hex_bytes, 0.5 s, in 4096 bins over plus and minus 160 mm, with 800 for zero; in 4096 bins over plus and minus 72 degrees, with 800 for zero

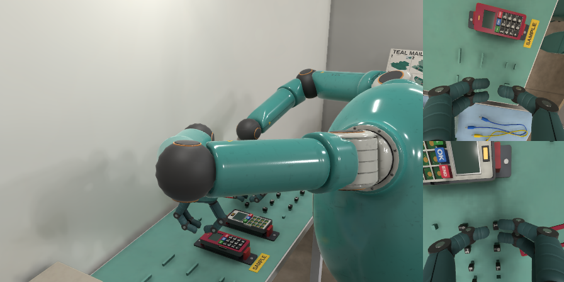R 97 727 1240, 0 100 -2, -85 1 52, 12, tips 0 -15 129, 12 14 131, -12 13 131. L -37 614 911, 1 100 0, 92 -1 -38, 12, tips 0 15 130, 12 -14 130, -12 -14 130. Base. Camera 1555, -1 39 92, 100 2 0

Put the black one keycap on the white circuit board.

7BC8318957F98007F8E86800800800800800800800800800800800800800800800E8E800800800800800800800800800800800800
